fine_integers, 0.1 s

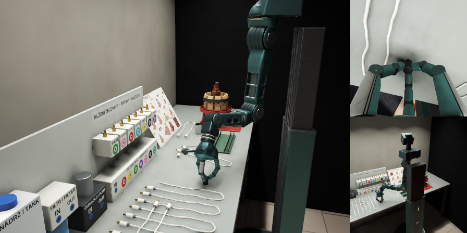R 285 297 35, 0 0 -100, -26 -97 0, 17, tips 0 -19 150, 14 8 150, -14 8 150. Base. Camera 175 1408 637, 20 -94 -29, -98 -21 -1
28509,29667,3455,-31140,4088,76,1713,0,-1873,15042,1398,807,14974,-1363,787,14969,0,0,0

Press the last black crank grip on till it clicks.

28509,29671,3898,-31149,4088,79,261,0,747,13513,-1648,-1004,12549,1687,-927,12540,-4,0,-2
